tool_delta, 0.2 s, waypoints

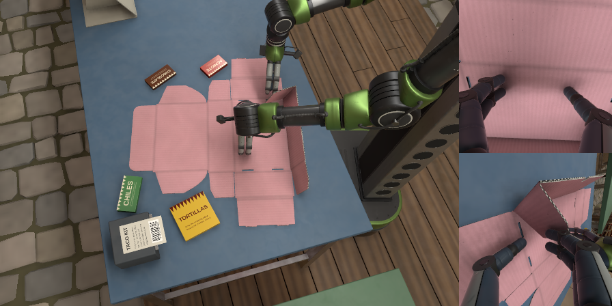R 135 1049 727, -6 74 -67, -6 -67 -74, 29, tips 0 -23 146, 12 24 147, -12 23 146. L 47 1087 572, -1 100 0, 0 0 100, 93, tips 0 55 145, 12 -55 146, -12 -55 145. Base. Camera 1105, 0 90 43, 100 0 0

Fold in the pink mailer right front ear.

R516462465498483519501t500499501i500500501m500500500 L494500514500499501495t500499500i500505501m500505501 B500500500
